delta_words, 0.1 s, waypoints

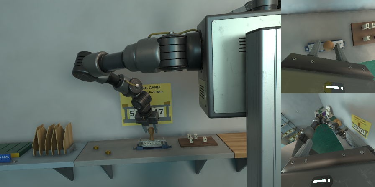R 349 -138 943, -94 29 17, 23 18 96, 110. L 31 354 1167, 19 85 50, 94 0 -35, 46. Base. Camera 451, -1 13 99, 100 7 0

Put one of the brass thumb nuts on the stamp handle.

R right 0 L up 40 tipaway 0 close 3 B500500500
